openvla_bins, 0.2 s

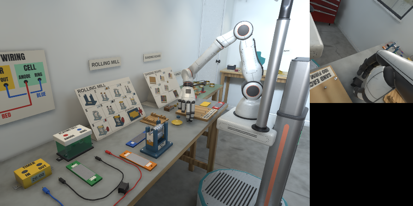R 230 87 1228, -1 96 29, -16 29 -94, 38, tips 21 37 177, 33 96 178, 9 97 178, -14 57 94, -30 56 84. Base. Camera 527, 0 -94 -33

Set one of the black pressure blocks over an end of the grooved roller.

128 132 129 128 128 128 73 128 128 128 128 128 128 128 128 128 128 128 128 128 128 128 128 128 128
